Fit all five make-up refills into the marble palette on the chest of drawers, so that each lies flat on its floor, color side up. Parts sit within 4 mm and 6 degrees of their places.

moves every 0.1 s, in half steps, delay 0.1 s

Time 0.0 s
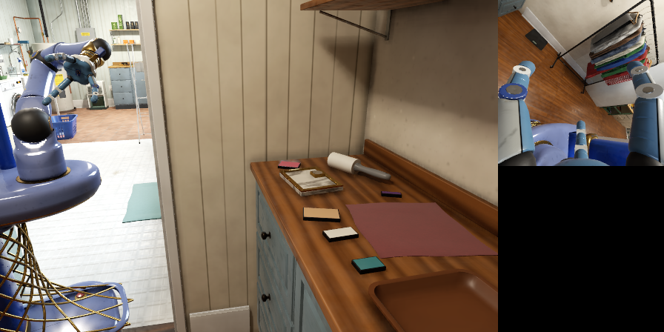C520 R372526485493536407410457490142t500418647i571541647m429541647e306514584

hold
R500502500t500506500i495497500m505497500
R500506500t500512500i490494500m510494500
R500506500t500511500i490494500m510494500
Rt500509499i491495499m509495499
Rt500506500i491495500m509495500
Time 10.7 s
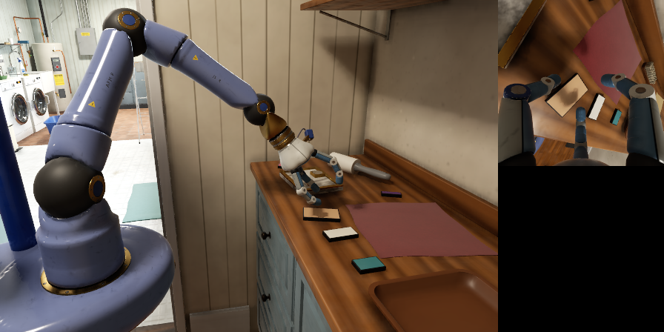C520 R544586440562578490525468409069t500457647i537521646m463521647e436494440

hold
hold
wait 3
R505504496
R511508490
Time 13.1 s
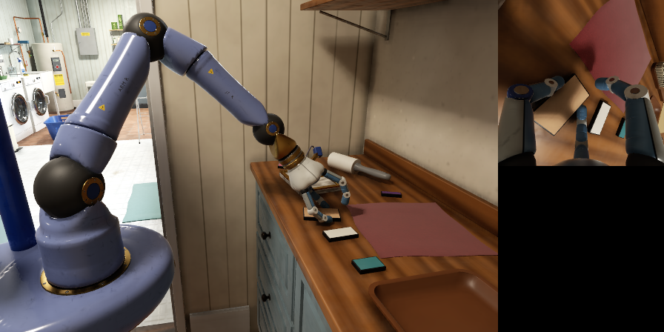C520 R549596436563578492526469409055t500463646i528516645m469520646e446497438

hold
Rm506492498
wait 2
R501490497
R500470500497498499500
R499444509499492498500
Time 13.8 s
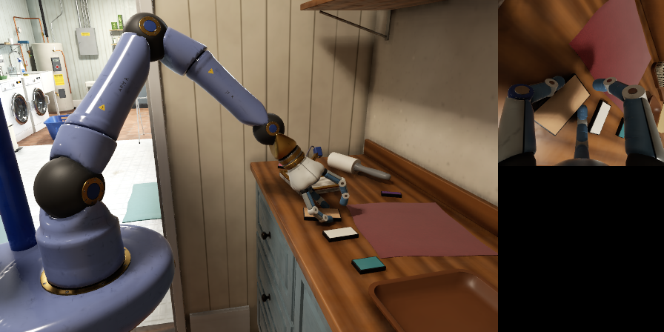C520 R549596435562578492526469409051t500463646i525514644m470520646e446496438

R496430520500482500500m506491498
R494440534500468500500
R491456549500456500500
R491470556500450500500
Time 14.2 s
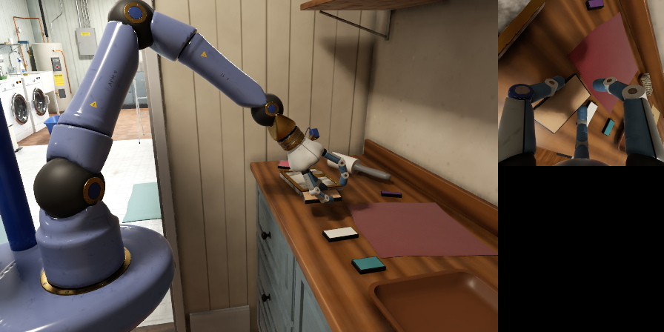C520 R549584438563577497535469412051t500463646i525514644m470520646e442489430

R491480556502450499500
R489486556502448499500
R488488557503448501500m505491498
R488490557503448501500
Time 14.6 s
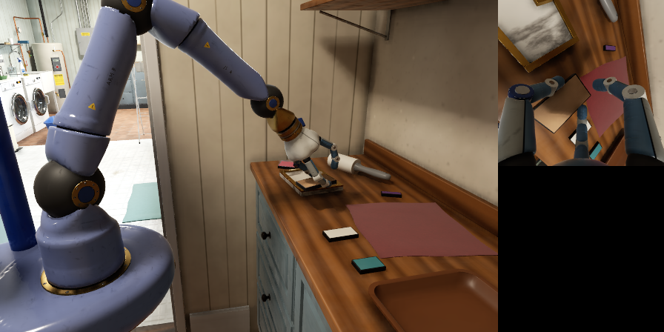C520 R547579452560577522566468432051t500463646i525514644m470520646e447484415

R489492556503448501500
R490492558504448501500
R490494558504448501500
R489496556504446501500
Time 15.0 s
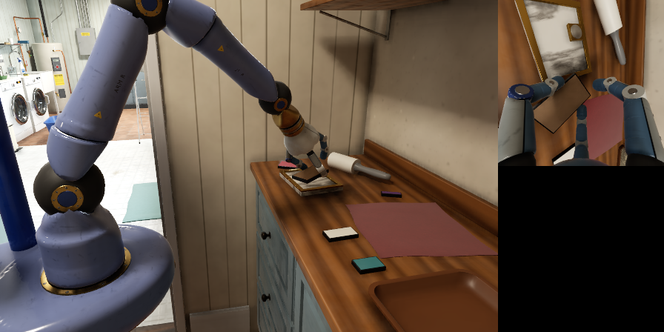C520 R544577465548577542586468461052t500463646i525514644m469519646e457484402

R489498556503446501500
R491498556503448501500
R489500556505448503500
R489502554505448503500
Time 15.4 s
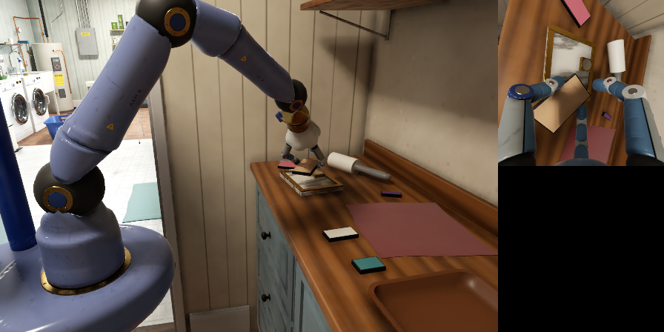C520 R542577476531577556594468492052t500463646i525514644m469519646e468490396

R491502554503448501500
R489504556503448501500
R489506554503450501500
R491510547503456501500
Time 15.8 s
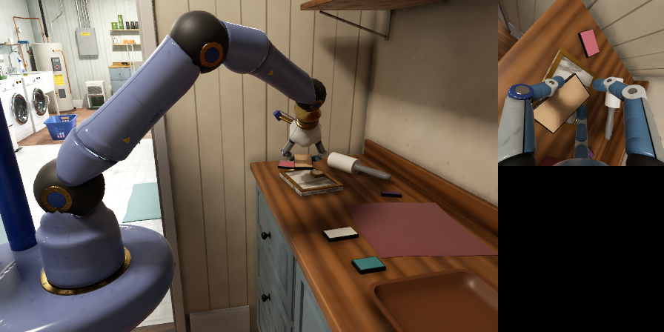C520 R538577489504577564590469531052t500463646i525514644m469519646e480501397

R492512539501464502500
R495518529500474500500m505491498
R496522520502482499500
R498520511502490499500
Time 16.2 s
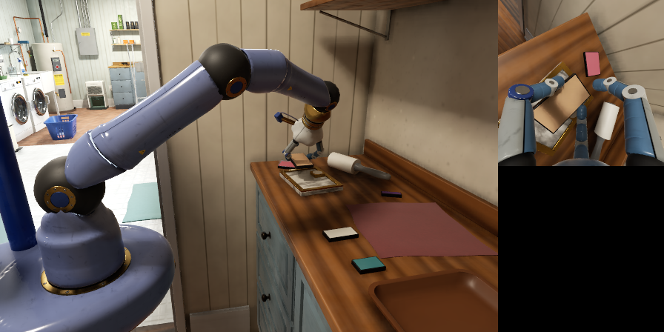C520 R536579497487576563579470553052t500463646i525514644m469519646e488513404

R499514503
R498506501
R500502500
hold
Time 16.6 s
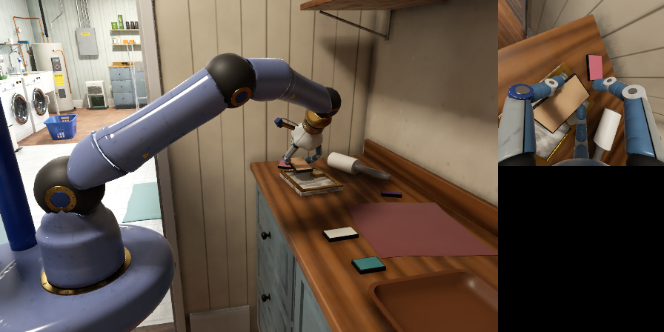C520 R536583499483576563575469558052t500463646i525514644m469519646e490516406

hold
hold
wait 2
R497512499500496500500
R496526499500492500500
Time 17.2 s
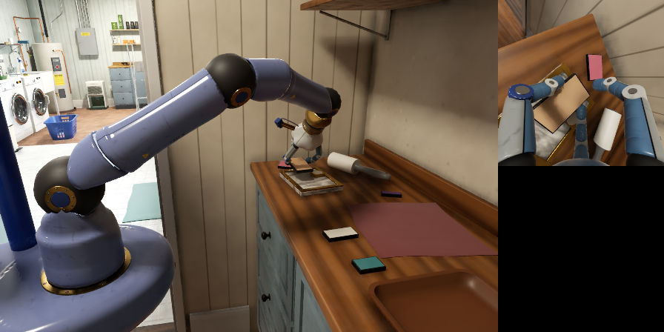C520 R536583499483576563575469558052t500463646i525514644m469519646e490516406

R498528501
R498522501
R497518499
R499514498
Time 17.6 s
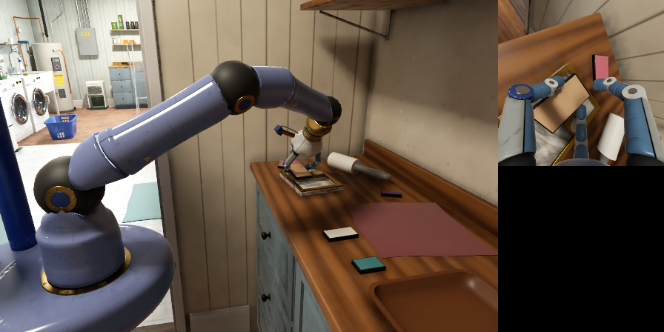C520 R535588499481576562573469561052t500463646i525514644m469519646e492519406

R499508498
R496502499
R496498499
R497498497
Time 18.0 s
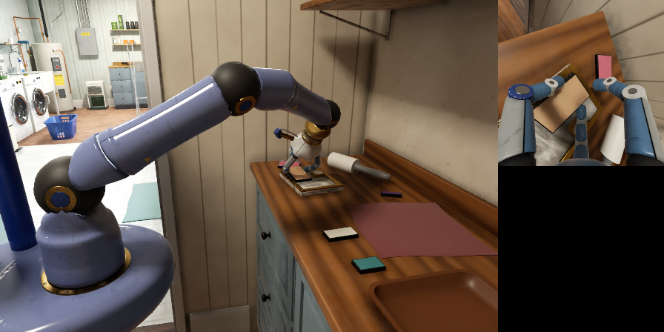C520 R535591499481576562573469560052t500463646i525514644m469519646e492520406

hold
Rt500505499m504494499
Rt500502500m501498500
R500498500t500499500m499500500
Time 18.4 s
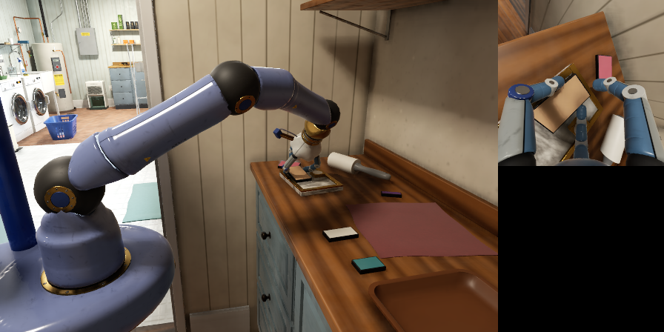C520 R535591499481576562573469560052t500463646i525514644m469519646e492519405

Rt500498500i501501500m499500500
Rt500498500i502501500m499500500
Rt500498500i503502500m498501500
R500500500i506503501
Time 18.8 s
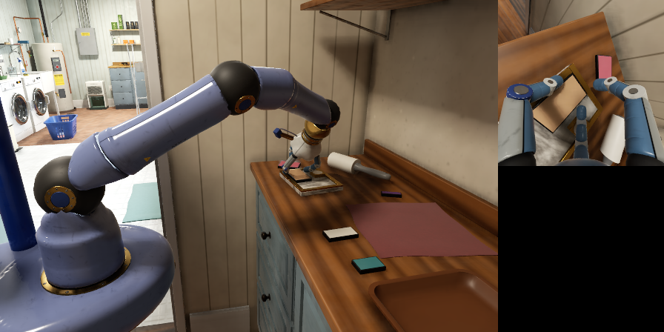C520 R535590499481576562573469560056t500461647i526515644m467520647e492519406

Ri507504502
Ri506504502m499500500
Ri504503501
Ri503502501
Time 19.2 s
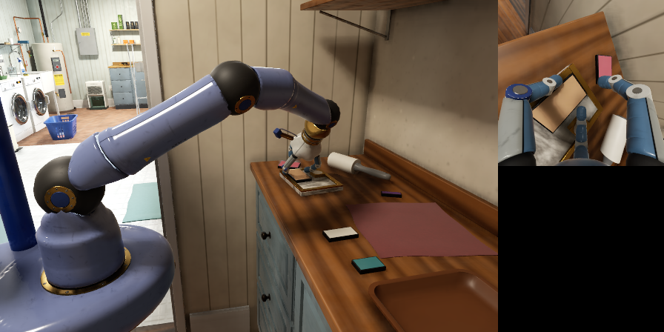C520 R535591499481576562573469560062t500459647i532519646m466521647e492519406

Ri502501500
hold
R500498500
Rm499500500
R500496500
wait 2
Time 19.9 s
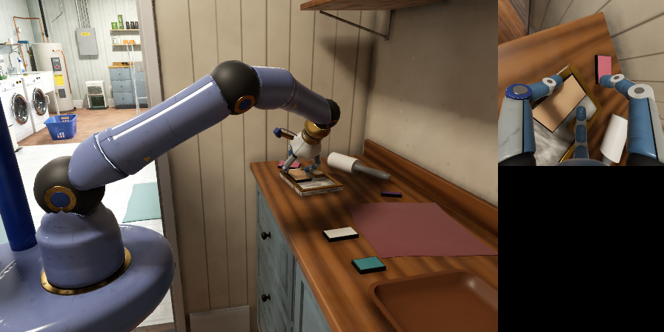C520 R535590499481576562573469560065t500459647i535520646m465520647e492519406

hold
R499482498t500501500i500499500m501499500
R501466496500502500500t500501500
R501452478499512498500t500504499i495497499m505497499
R504448456499524498500t500502500i498499500m502499500
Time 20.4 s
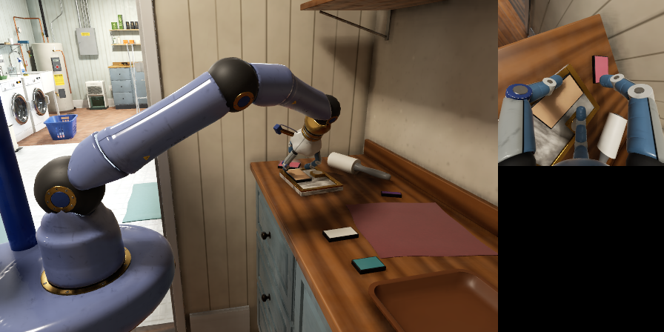C520 R535587499481576562574469560064t500460647i535520646m465520647e491517405

R509456432500538500500t500503500i497499500m504498499
R512472418498546501500t500505499i494497499m506496498
R514484409498550501500t500500501i500500501m499500500
R512490410498552501500t500499501i501500501m499501501
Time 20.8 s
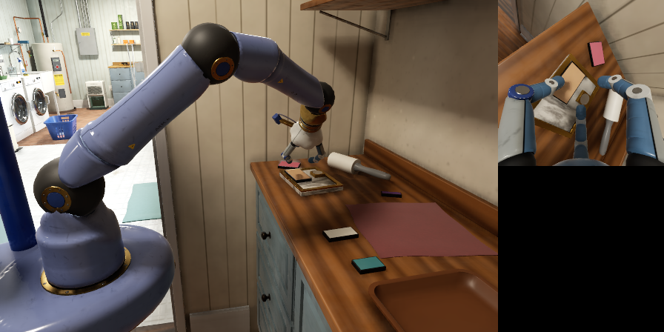C520 R536579488495576565585469543057t500463646i532519646m469518646e482502394

R512494411498552501500t500498501i502501501
R512496411498552501500t500501500i499499500m501500501
R512498411498552501500i499500500m501500500
R514500409498552501500
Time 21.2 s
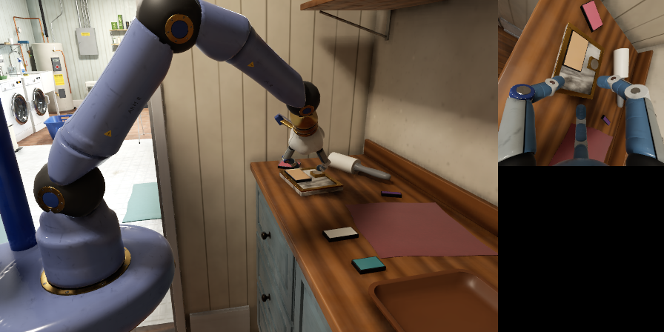C520 R540576469520577561595469508057t500463647i532518647m469518647e469490386

R514500411498550501500t500501500i499500500m500499500
R514502411496550501500m500499500
R512504411496552501500t500504499i495497499m505497499
R512504411496552499500t500502500i498499500m502499500
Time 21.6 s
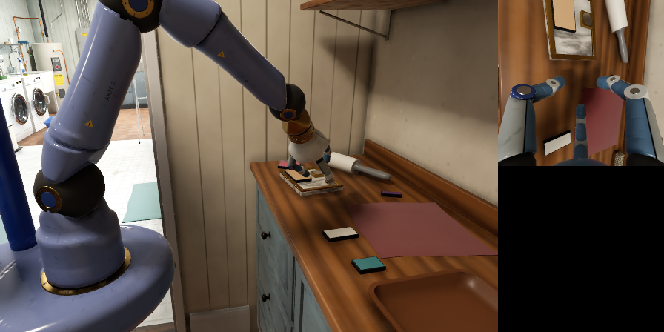C520 R544577447543577547590469469054t500465647i530518647m469517647e457483385

R512508410497552499500t500504499i496498499m504498499
R513514413498552501500t500501500i500500501m500500501
R512520422496546501500i501500500
R510526435496538501500i501500500m499501500
